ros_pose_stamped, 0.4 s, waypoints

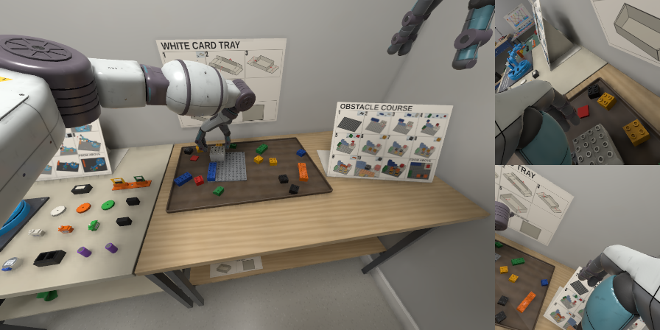R 601 -296 467, 0 0 -100, 100 0 0, 119, tips 21 -14 152, 30 130 154, 6 130 155. L 850 162 84, 0 0 -100, 10 -99 0, 74, tips 21 -11 153, 30 -105 155, 6 -105 155. Base. Head 2 41. Camera 245 3 505, 75 2 -66, 3 -100 0
right_pose: {position: {x: 0.6006, y: -0.2961, z: 0.4674}, orientation: {x: -0.707, y: -0.707, z: 0.000, w: 0.000}}
right_gripper: {position: 0.1190}
right_thumb: {thumb_x: 0.0213, thumb_y: -0.0136, thumb_z: 0.1519}
right_index: {index_x: 0.0299, index_y: 0.1296, index_z: 0.1536}
right_middle: {middle_x: 0.0057, middle_y: 0.1303, middle_z: 0.1545}
left_pose: {position: {x: 0.8501, y: 0.1621, z: 0.0838}, orientation: {x: 0.999, y: 0.052, z: -0.001, w: 0.001}}
left_gripper: {position: 0.0743}
left_thumb: {thumb_x: 0.0212, thumb_y: -0.0106, thumb_z: 0.1532}
left_index: {index_x: 0.0299, index_y: -0.1054, index_z: 0.1547}
left_middle: {middle_x: 0.0057, middle_y: -0.1054, middle_z: 0.1547}
base: {forward: 0.0000, left: 0.0000, turn_left: 0.000}
head: {pan: 0.032, tilt: 0.720}

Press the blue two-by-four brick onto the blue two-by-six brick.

right_pose: {position: {x: 0.6006, y: -0.2963, z: 0.4675}, orientation: {x: -0.707, y: -0.707, z: 0.000, w: 0.000}}
right_thumb: {thumb_x: 0.0212, thumb_y: -0.0135, thumb_z: 0.1519}
left_pose: {position: {x: 0.8412, y: 0.1689, z: 0.1002}, orientation: {x: 1.000, y: 0.027, z: -0.002, w: 0.001}}
left_gripper: {position: 0.0564}
left_thumb: {thumb_x: 0.0213, thumb_y: -0.0207, thumb_z: 0.1532}
left_index: {index_x: 0.0299, index_y: -0.0951, index_z: 0.1547}
left_middle: {middle_x: 0.0057, middle_y: -0.0951, middle_z: 0.1547}
base: {forward: 0.0000, left: 0.0001, turn_left: 0.000}
